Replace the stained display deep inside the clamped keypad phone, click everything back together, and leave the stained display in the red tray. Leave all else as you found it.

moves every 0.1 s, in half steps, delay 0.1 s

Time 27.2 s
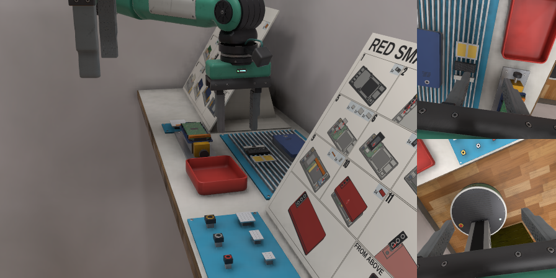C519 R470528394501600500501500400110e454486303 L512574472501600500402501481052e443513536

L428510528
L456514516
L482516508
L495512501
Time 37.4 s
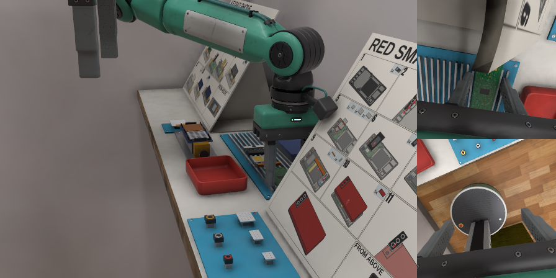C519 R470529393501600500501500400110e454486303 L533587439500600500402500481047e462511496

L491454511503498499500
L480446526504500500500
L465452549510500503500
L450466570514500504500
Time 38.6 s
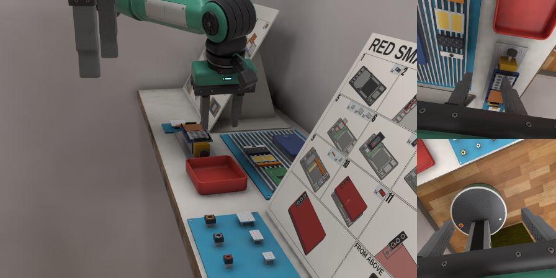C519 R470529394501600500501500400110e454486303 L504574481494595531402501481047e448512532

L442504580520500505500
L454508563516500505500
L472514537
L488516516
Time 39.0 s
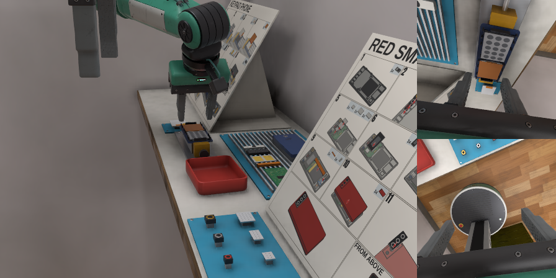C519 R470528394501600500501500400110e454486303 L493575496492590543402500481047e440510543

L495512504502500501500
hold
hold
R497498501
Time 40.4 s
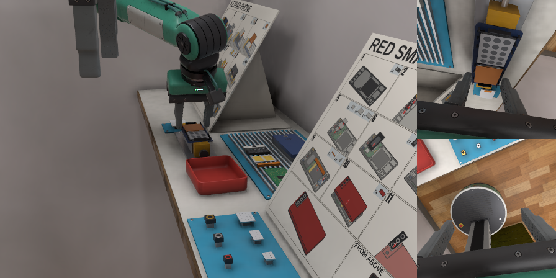C519 R470528394501600500501500400110e454486303 L493580497491589544402500481047e439511543

L498498499500500500500
L498498499500500500497
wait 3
L497492501
L497484501
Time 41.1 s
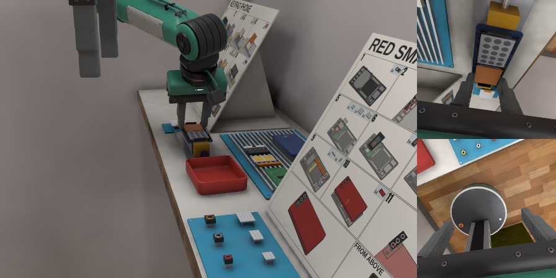C519 R470528394501600500501500400110e454486303 L493580497491589544402500480038e439511543

L498478499
L500478496
L502480480
L505486464
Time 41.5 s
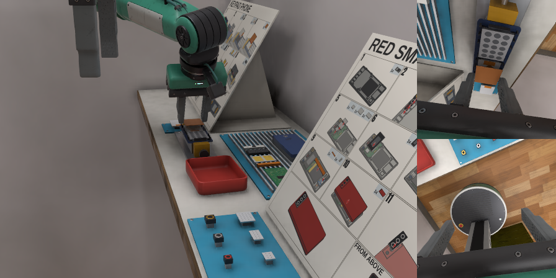C519 R470528394501600500501500400110e454486303 L493576496491589544402500480038e439511543

L509496449
L510504448500502500500
L507510465
L502514485
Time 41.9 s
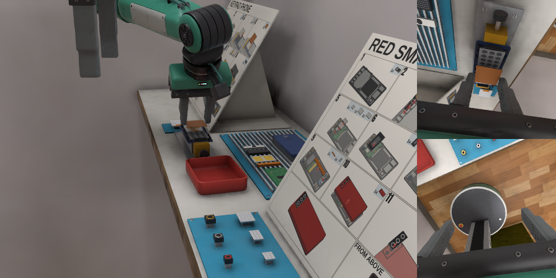C519 R470528394501600500501500400110e454486303 L494575487491589544402500481038e443513537

L497512498
L497504501
hold
hold
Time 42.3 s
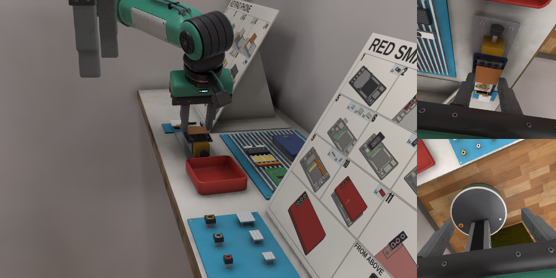C519 R470528394501600500501500400110e454486303 L495578486492589545402500481038e443514534

L498502499
L499506502
L499508502
L499506502
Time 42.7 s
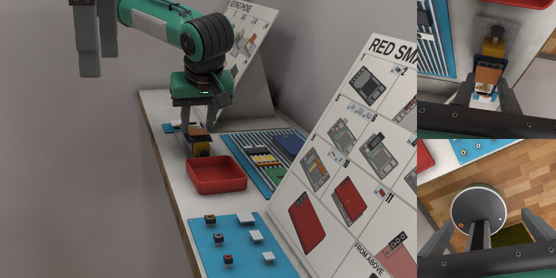C519 R470528394501600500501500400110e454486303 L495579486492589544402500481038e443514534

L497504501
L497500501500498500509
hold
hold
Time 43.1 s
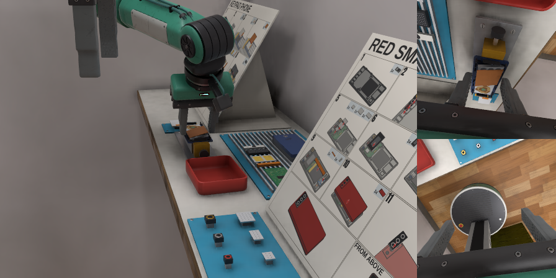C519 R470528394501600500501500400110e454486303 L495579486491589544402500480047e443514534

hold
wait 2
L497488501
L498478503500500500497
L496476514
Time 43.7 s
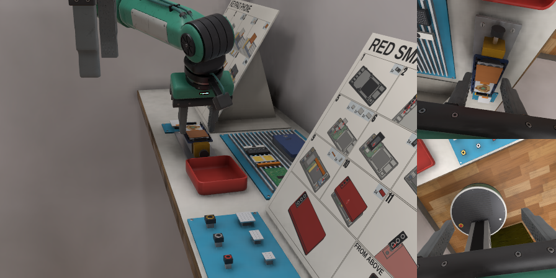C519 R470528394501600500501500400110e454486303 L495578486491589544402500480045e443514534

L492480530
L488490549
L487500555
L490510541
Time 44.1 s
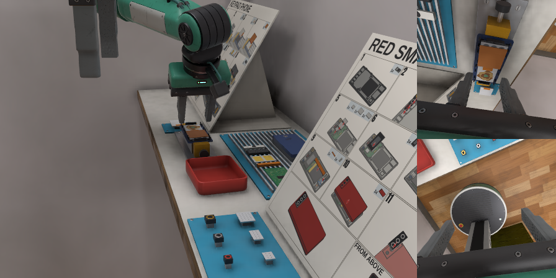C519 R470528394501600500501500400110e454486303 L494575493491589544402500480044e441512540

L493514519
L496510507
hold
hold
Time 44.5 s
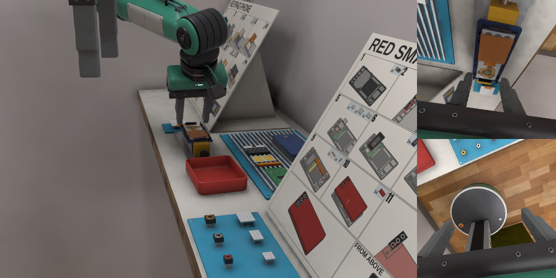C519 R470528394501600500501500400110e454486303 L493578497491589544402500480044e439511543

L498498499
hold
L498504499498502499500
L500508500
L497510501
L498510499
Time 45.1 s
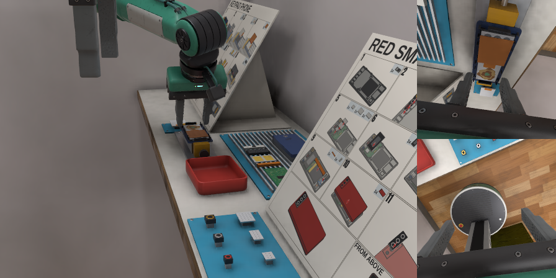C519 R470528394501600500501500400110e454486303 L493579497492590544402500481044e439511543

hold
hold
hold
L499498502500500500488
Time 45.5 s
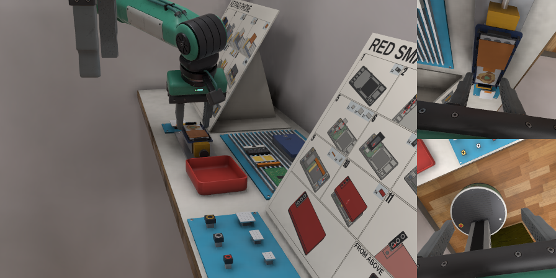C519 R470528394501600500501500400110e454486303 L493580497492589544402500481044e438512543

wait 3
L497498501500500500497
hold
hold
L498492499
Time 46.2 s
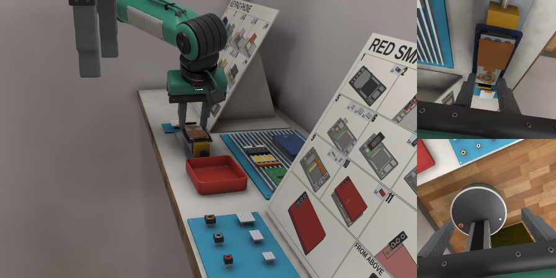C519 R470528394501600500501500400110e454486303 L493580497491590544402500481034e438511543

L498484499
L499476497
L500474493
L505478471500498500500
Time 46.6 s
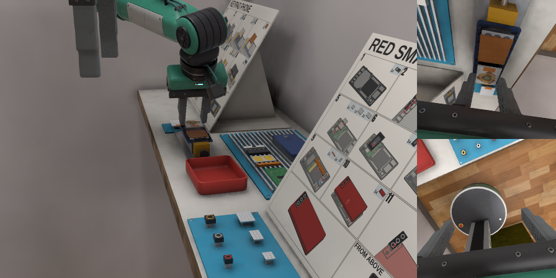C519 R470528394501600500501500400110e454486303 L493577496492590544402500481034e439511543

L510484443
L514490416500498500500
L520492398500498500500
L522496390500496500500
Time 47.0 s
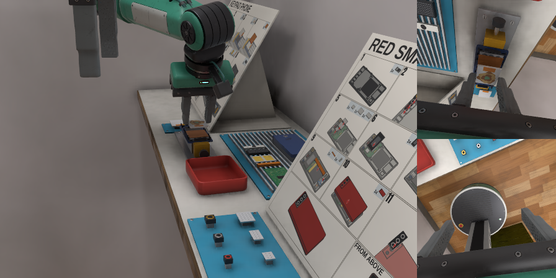C519 R470528394501600500501500400110e454486303 L495574484491590543402500480034e443513536

L522498388
L521500389501496498500
L519504395
L517514415498498499500
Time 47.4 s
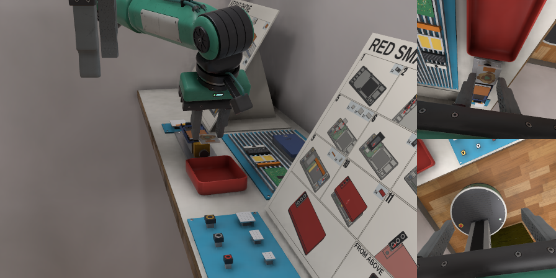C519 R470528394501600500501500400110e454486303 L500574460490589544403500477034e452516515

L512520440
L505526468
L500524488
L497514501
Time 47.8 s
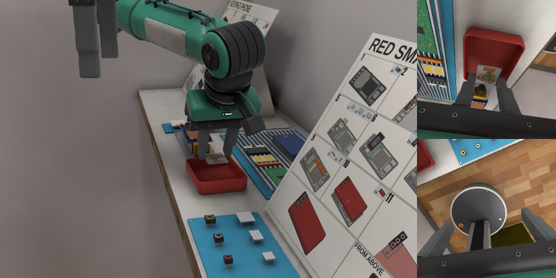C519 R470529393501600500501500400110e454486303 L503579449489589543403500476034e455517501

hold
hold
L499502502
L499508502
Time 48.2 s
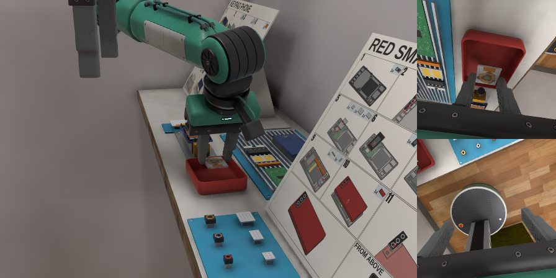C519 R470528394501600500501500400110e454486303 L503580449490590543403500476034e454517501

L497514501
L497520501e504498493
L497522501
L499522502
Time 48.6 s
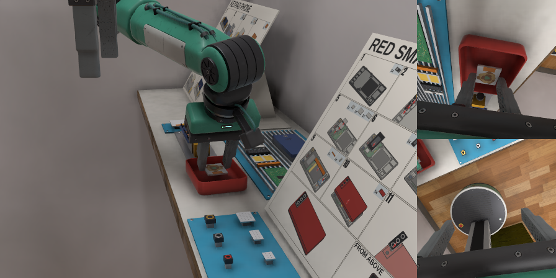C519 R470528394501600500501500400110e454486303 L503584449490590543403500476034e454517500

L497516501500500500500
L499510502
hold
L498500503500500500507
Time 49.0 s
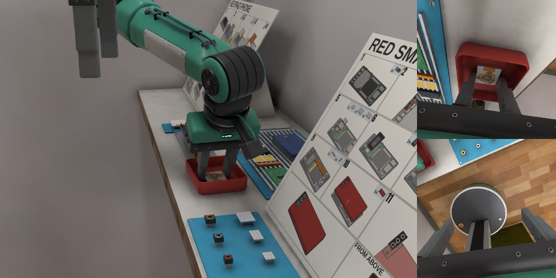C519 R470528394501600500501500400110e454486303 L503587449489590543403500476034e454517499

hold
hold
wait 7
L498488503
L498476503
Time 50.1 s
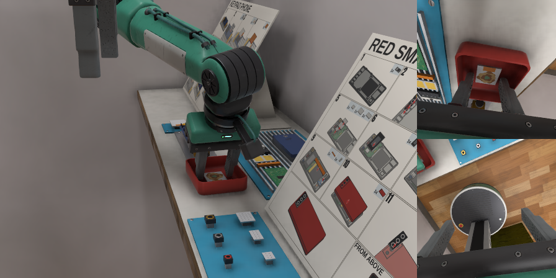C519 R470528394501600500501500400110e454486303 L503587449489590543403500476041e454517499

L497458505
L495448509500500500503
L491450527
L487460550
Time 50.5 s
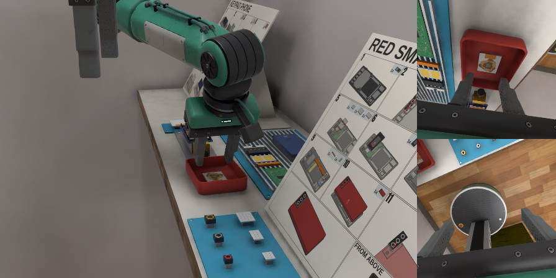C519 R470528394501600500501500400110e454486303 L502580450490590543403500477044e455517502

L479474576
L473486593500502500500
L472496604
L471498606500502500500
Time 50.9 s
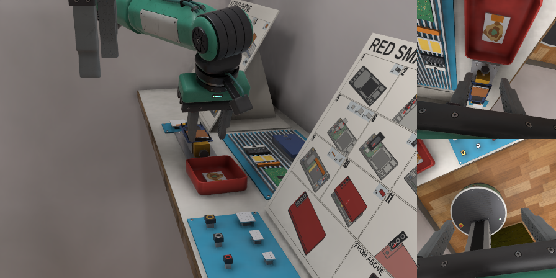C519 R470529394501600500501500400110e454486303 L499574464490590543403500477044e451516517

L469500605
L472498604502502501500
L472498604
L473498602
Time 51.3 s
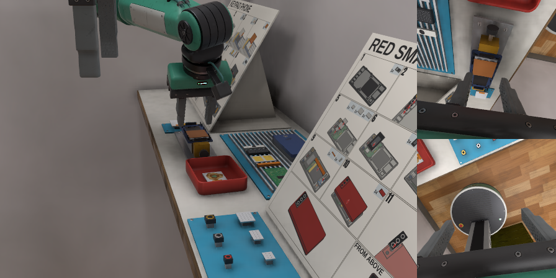C519 R470528394501600500501500400110e454486303 L493574486491590543402500479044e442513536

L470500603500502500500
L471502601
L471508597e462460568
L475516587e468464555
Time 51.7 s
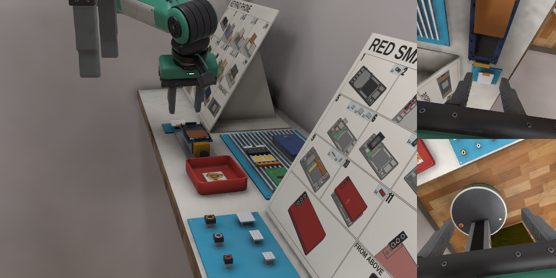C519 R470528394501600500501500400110e454486303 L488574507491589544402500480044e433507553

L482528566e473480535
L487536541500502500500
L493534519
L496526507
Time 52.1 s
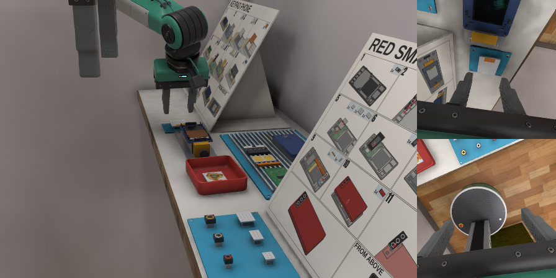C519 R470528394501600500501500400110e454486303 L484580521491590544402500480044e427502561

L497514501
hold
hold
L498498499
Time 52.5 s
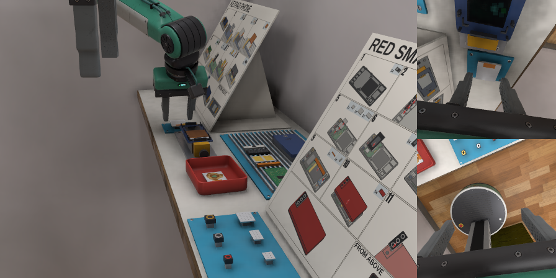C519 R470528394501600500501500400110e454486303 L484584522491589544402500481044e426503561

hold
hold
L499498497
L500498496
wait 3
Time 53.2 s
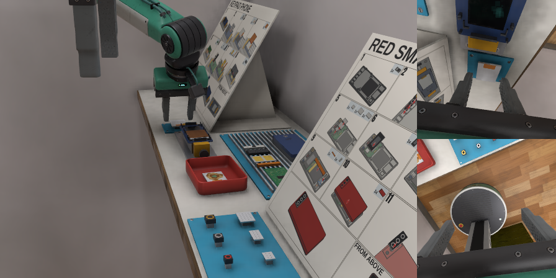C519 R470528394501600500501500400110e454486303 L484584522491589544402500481044e426503560

L498502499
L497504501
L497506501
L497506501
hold
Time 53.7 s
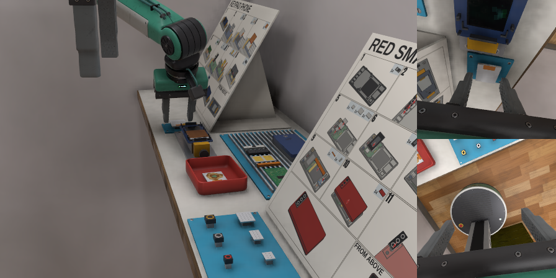C519 R470528394501600500501500400110e454486303 L484585522491589544402500481044e426504560

hold
L499498497502500501488
hold
L500498500500500500500
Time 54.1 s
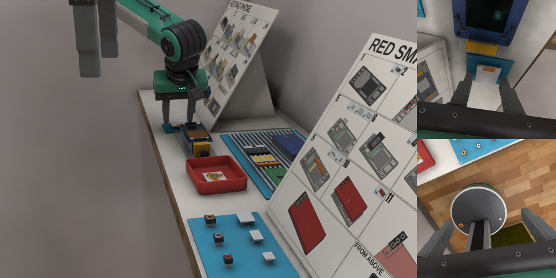C519 R470528394501600500501500400110e454486303 L484585522491589544402500480034e426504560

hold
L497498501500500500497
hold
hold
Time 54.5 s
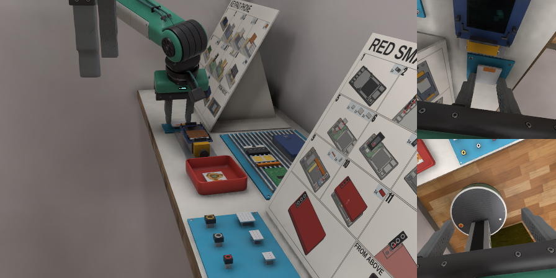C519 R470528394501600500501500400110e454486303 L484585522491589544402500480034e427504560

hold
L498490499
L499480497
L501466494
L504456486499500497500
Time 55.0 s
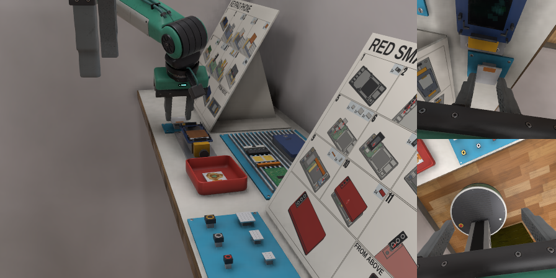C519 R470528394501600500501500400110e454486303 L484583522491589544402500481034e427503560

L511456465498500496500
L519462444498500496500
L529478419496500495500
L533492408497500494500
